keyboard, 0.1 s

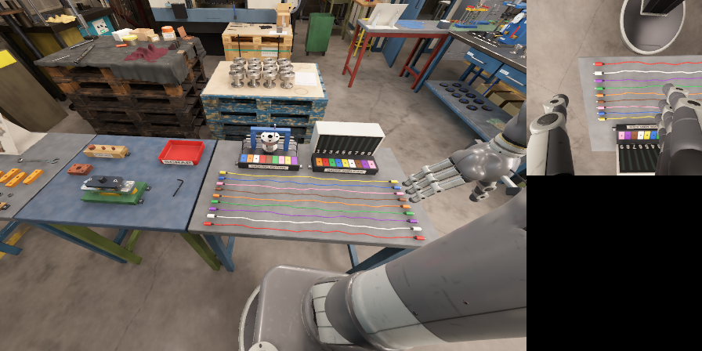R 547 457 307, 0 100 0, -99 0 14, 152, tips 0 -92 176, 30 90 178, 0 90 178, -30 90 178. Base. Camera 705, 0 77 63, 100 0 0

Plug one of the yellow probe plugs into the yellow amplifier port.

> f6
